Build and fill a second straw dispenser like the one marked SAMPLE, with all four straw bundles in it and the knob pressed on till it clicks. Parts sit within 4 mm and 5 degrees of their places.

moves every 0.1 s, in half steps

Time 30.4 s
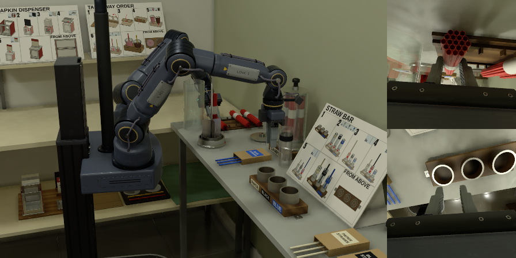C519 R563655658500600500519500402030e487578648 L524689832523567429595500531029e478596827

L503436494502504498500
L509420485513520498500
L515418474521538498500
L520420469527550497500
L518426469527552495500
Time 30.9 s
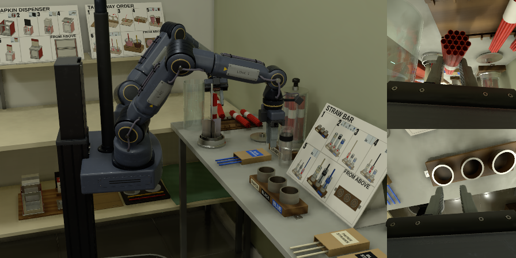C519 R563655658500600500519500402030e487578648 L528669827506577437600495503029e475585818

L510430467527550495500
L503436464527550497500
L495442462527550497500
L487448461527548495500
L478452455531544488500
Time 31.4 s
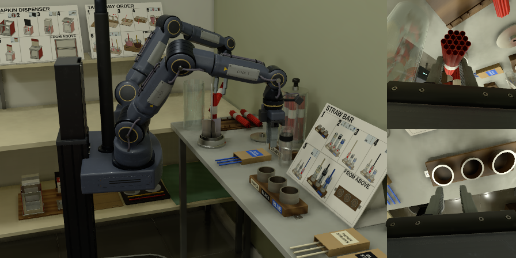C519 R563655658500600500519500402030e487578648 L527654817486591461591496458029e471576806

L471456450536538482500
L461462446539536479500
L452470444539536477500
L442476442537536477500
L436482441537534478500
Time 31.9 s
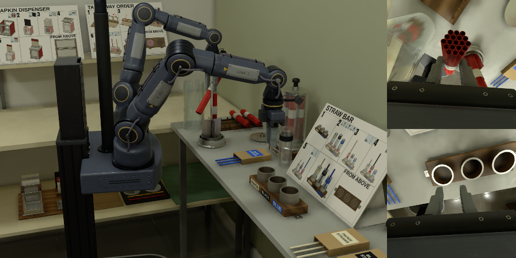C519 R563655658500600500519500402030e487578648 L516646802499600497572499430029e445563799

L431484436539536479500
L431484434539536477500
L439488433537536477500
L454492434535532474500
L478498445525522464500
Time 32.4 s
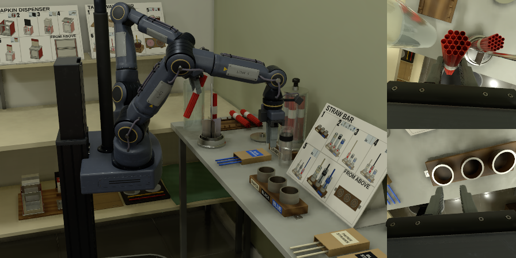C519 R563655658500600500519500402030e487578648 L501643785526593528548512413029e424564808

L498500457513514452500
L509502463506512446500
R498498502 L513502464505512450500
L509502475502508468500
hold
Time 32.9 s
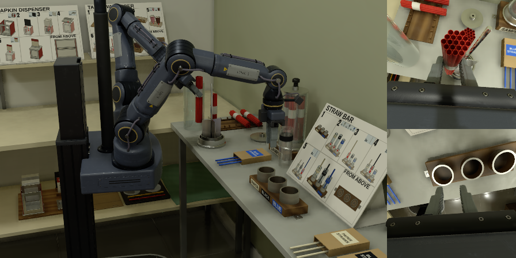C519 R563655658500600500519500402030e487578648 L504644776561574528543500410029e420566811

hold
hold
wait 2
L495500503
hold
hold
